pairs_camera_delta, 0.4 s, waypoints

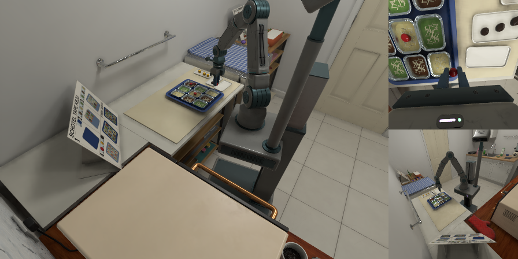R 147 -311 1467, -3 72 69, 58 -55 60, 20. Base. Camera 872, 3 -72 -69

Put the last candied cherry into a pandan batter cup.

position x=-92 y=+91 z=-94 rotation rx=+0.2 ry=-0.2 rz=+0.4 grip=-3 | base forward=+0 left=+0 turn_left=+0.0
